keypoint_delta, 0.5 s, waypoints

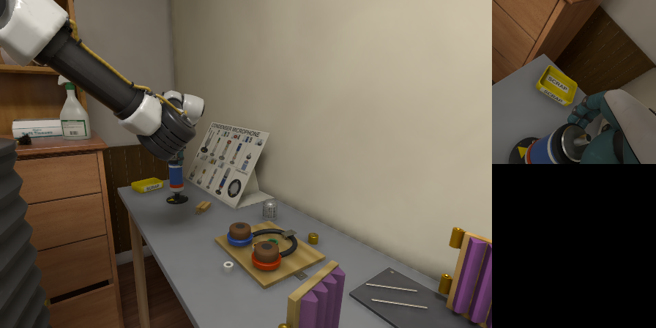R -256 245 949, 1 100 0, -69 1 72, 54, tips 15 12 124, 24 81 125, 6 81 125, -10 41 66, -21 39 59. Base. Camera 402, 0 26 97, 100 -2 0

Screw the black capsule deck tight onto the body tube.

R500500502517499540482499459t499500500i500500500r500500499l500500500 B500500500
